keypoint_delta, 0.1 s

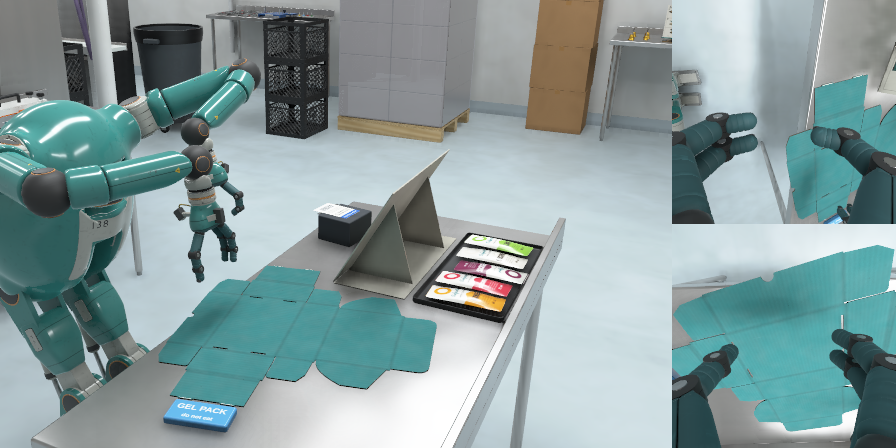R -261 666 1407, 13 99 -6, 42 0 91, 95, tips 0 -56 146, 12 56 147, -12 56 147. L -281 673 1715, 31 94 -14, 85 -34 -39, 48, tips 0 33 130, 12 -32 131, -12 -32 131. Base. Camera 797, 0 37 93, 100 -1 0

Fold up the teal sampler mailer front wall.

R500500500498500496502500504t500500500i500500500m500500500 L500500500496502502504499498t500500500i500499500m500499500 B514469515
